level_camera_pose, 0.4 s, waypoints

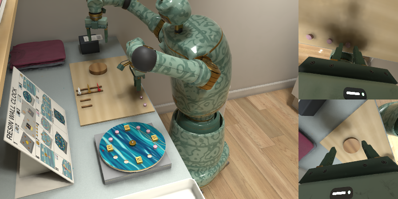R -276 657 1415, -1 100 0, 100 1 -10, 80. L -54 777 1139, 1 100 -1, -31 1 95, 32. Base. Camera 820, 0 60 80, 100 -1 0
R431664604499600500600501490080 L487694535501600499469501595032 B500500500

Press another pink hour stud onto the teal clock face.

L487698535501600499469501595032
